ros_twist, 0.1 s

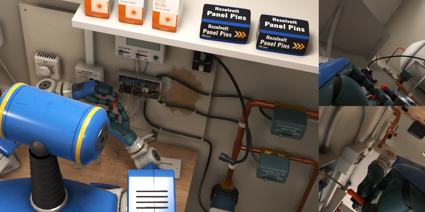R 595 -77 292, 22 10 97, 16 98 -14, 0, tips 14 38 124, 16 56 126, 6 45 63. L 613 -73 300, 2 -91 -41, 7 41 -91, 5, tips 17 -33 124, 16 -60 126, 6 -45 63. Camera -590 -215 1515, 70 0 -71, 6 -100 6

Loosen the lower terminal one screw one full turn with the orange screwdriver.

right_twist: {linear: {x: -0.004, y: -0.004, z: -0.002}, angular: {x: -0.66, y: 0.11, z: -0.02}}
right_gripper: {position: 0.001}
right_thumb: {thumb_x: 0.000, thumb_y: 0.000, thumb_z: 0.000}
right_index: {index_x: 0.000, index_y: 0.000, index_z: 0.000}
right_middle: {middle_x: 0.000, middle_y: 0.000, middle_z: 0.000}
left_twist: {linear: {x: 0.002, y: -0.003, z: -0.002}, angular: {x: 0.67, y: -0.10, z: 0.00}}
left_gripper: {position: 0.006}
left_thumb: {thumb_x: 0.000, thumb_y: 0.000, thumb_z: 0.000}
left_index: {index_x: 0.000, index_y: 0.000, index_z: 0.000}
left_middle: {middle_x: 0.000, middle_y: 0.000, middle_z: 0.000}
